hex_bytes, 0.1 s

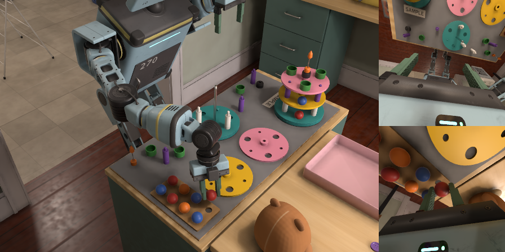R 56 950 794, 7 97 -23, 96 0 27, 35. L 134 627 1300, 0 100 0, -69 0 -72, 110. Base. Camera 1022, -1 65 76, 100 1 0

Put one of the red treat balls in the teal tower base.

8D88AB7867EB8AA7EDB4D800800800800800800000800800800
